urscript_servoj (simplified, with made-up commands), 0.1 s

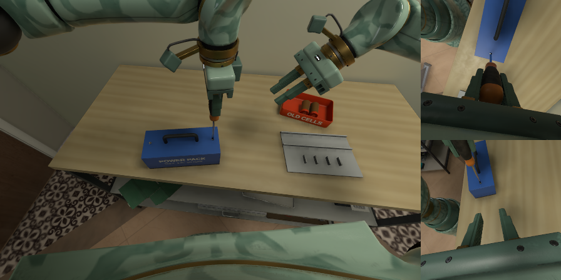R joints 93 67 -83 108 -81 79 -77, 454 -212 229, 0 66 -76, 100 0 0, 30. L joints 112 5 -94 92 -109 105 144, 423 -43 235, 1 0 -100, 100 3 1, 29. Torso joints 320. Base. Camera 142 -6 522, 54 -5 -84, -9 -100 0
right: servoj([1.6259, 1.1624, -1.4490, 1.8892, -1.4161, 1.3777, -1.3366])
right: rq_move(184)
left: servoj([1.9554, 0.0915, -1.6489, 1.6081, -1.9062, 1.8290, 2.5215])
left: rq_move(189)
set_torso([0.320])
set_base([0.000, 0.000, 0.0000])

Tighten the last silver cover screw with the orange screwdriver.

right: servoj([1.6258, 1.1600, -1.4493, 1.8855, -1.4159, 1.3789, -1.3381])
left: servoj([1.9465, 0.0954, -1.6539, 1.6171, -1.9126, 1.8191, 2.5249])
left: rq_move(255)
set_base([0.000, 0.000, -0.0001])
